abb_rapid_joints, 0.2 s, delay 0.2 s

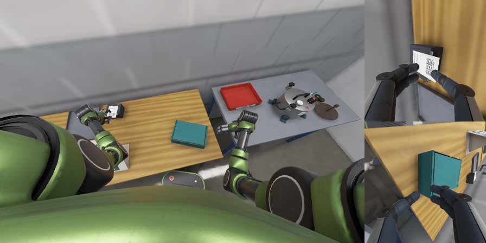R joints 14 3 96 2 -100 -107, 466 -218 140, -5 67 -74, -5 74 67, 20, tips 0 -19 146, 12 18 147, -12 17 147. L joints 51 19 73 3 -89 -41, 505 630 134, 69 12 -71, -70 -12 -70, 23, tips 0 20 145, 12 -21 146, -12 -20 146. Torso joints 766. Base. Camera 97 9 952, 46 6 -89, 12 -99 0
T_ROB_R: MoveAbsJ [13.7,3.2,96.0,2.1,-100.0,-107.5], vmax, fine, tool0;
T_ROB_R: g_MoveTo 19.8;
T_ROB_R: Set_thumb [0.0,-19.2,145.5];
T_ROB_R: Set_index [11.5,17.9,146.7];
T_ROB_R: Set_middle [-11.5,17.4,146.6];
T_ROB_L: MoveAbsJ [50.9,19.3,73.0,3.3,-88.8,-41.0], vmax, fine, tool0;
T_ROB_L: g_MoveTo 23.4;
T_ROB_L: Set_thumb [0.0,20.1,145.2];
T_ROB_L: Set_index [11.5,-20.5,146.2];
T_ROB_L: Set_middle [-11.5,-20.2,146.3];
Set_torso [766.3];
Set_base [0.0,0.0,0.0];

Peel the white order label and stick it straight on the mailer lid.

T_ROB_R: g_MoveTo 20.4;
T_ROB_R: Set_thumb [0.0,-19.5,145.6];
T_ROB_R: Set_index [11.5,18.3,146.8];
T_ROB_R: Set_middle [-11.5,17.8,146.7];
T_ROB_L: MoveAbsJ [52.2,21.2,70.3,3.3,-87.9,-42.0], vmax, fine, tool0;
T_ROB_L: g_MoveTo 24.2;
T_ROB_L: Set_thumb [0.0,21.5,145.3];
T_ROB_L: Set_index [11.5,-20.5,146.4];
T_ROB_L: Set_middle [-11.5,-19.9,146.5];
Set_base [0.0,0.1,0.0];
